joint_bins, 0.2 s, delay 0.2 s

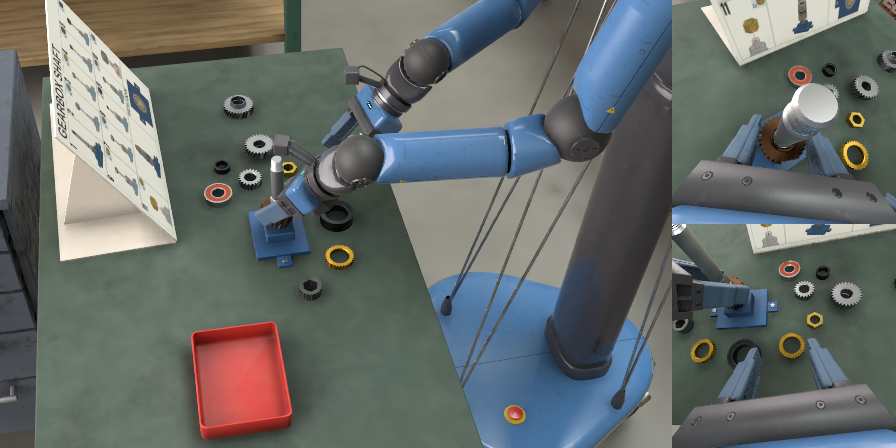R joints -34 -11 100 -23 -53 -144, 462 -37 78, 67 8 -74, 12 -99 0, 61. L joints -9 8 79 26 -52 139, 588 58 71, 51 -43 -74, -64 -77 0, 58. Torso joints 845. Base. Camera 740 1128 1155, -16 -67 -72, -98 21 3

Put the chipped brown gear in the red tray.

128 128 128 128 128 128 165 128 126 145 124 115 135 130 128 128 128 128
